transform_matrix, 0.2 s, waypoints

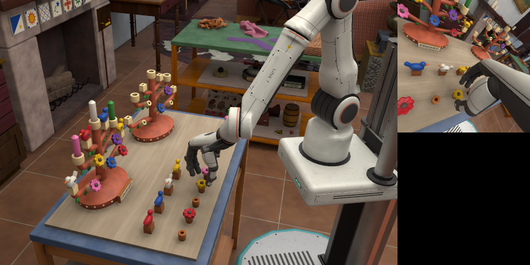R 482 9 82, 0 0 -100, 48 -88 0, 51, tips 21 31 176, 34 103 178, 8 103 178, -14 57 94, -31 56 85. Base. Camera 668 1028 879, -14 -84 -52, -99 15 3
matrix: 0.880 0.475 0.005 0.482 0.475 -0.880 0.004 0.009 0.006 -0.001 -1.000 0.082; gripper: 0.051; thumb: 0.021 0.031 0.176; index: 0.034 0.103 0.178; middle: 0.008 0.103 0.178; ring: -0.014 0.057 0.094; little: -0.031 0.056 0.085
base: 0.000 0.000 0.000

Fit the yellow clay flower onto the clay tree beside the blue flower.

matrix: 0.878 0.479 0.006 0.481 0.479 -0.878 0.004 0.010 0.007 -0.001 -1.000 0.063; gripper: 0.046; thumb: 0.021 0.034 0.176; index: 0.034 0.099 0.178; middle: 0.008 0.100 0.178; little: -0.030 0.056 0.084
